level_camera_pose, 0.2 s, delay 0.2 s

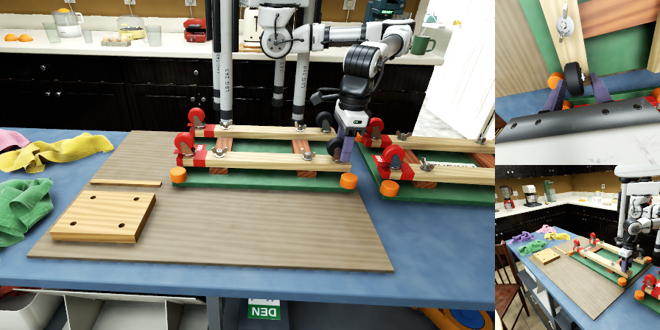R 250 371 657, 0 100 0, 3 0 100, 46. Base. Camera 1263, 1 54 84, 100 -2 0
R563593414500600500503500600046 B500500500

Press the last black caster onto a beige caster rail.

R562578415
